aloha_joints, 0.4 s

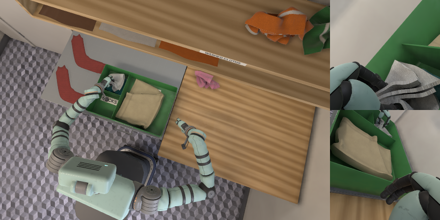R joints 39 67 -11 114 115 -91 12, 480 -255 937, 0 1 -100, 56 83 0, 48, tips 13 9 104, 18 69 105, 3 70 105. L joints 31 44 -12 106 44 -72 49, 602 284 844, 31 -2 -95, -95 6 -31, 11, tips 13 -26 105, 18 -49 106, 3 -49 105. Torso joints 190. Base. Camera 321 -220 2073, 19 8 -98, 38 -93 0
[0.541, 0.759, -0.215, 1.848, 0.777, -1.249, 0.847, 0.13, 0.013, -0.026, 0.105, 0.018, -0.049, 0.106, 0.003, -0.049, 0.105, 0.683, 1.170, -0.198, 1.988, 2.006, -1.586, 0.212, 0.60, 0.013, 0.009, 0.104, 0.018, 0.069, 0.105, 0.003, 0.070, 0.105, 0.190, 0.000, 0.000, 0.000]

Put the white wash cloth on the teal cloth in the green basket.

[0.538, 0.760, -0.215, 1.847, 0.774, -1.242, 0.843, 0.22, 0.013, -0.023, 0.105, 0.018, -0.056, 0.106, 0.003, -0.055, 0.105, 0.684, 1.170, -0.198, 1.988, 2.006, -1.587, 0.212, 0.59, 0.013, 0.009, 0.104, 0.018, 0.069, 0.106, 0.003, 0.069, 0.105, 0.190, 0.000, 0.000, 0.000]
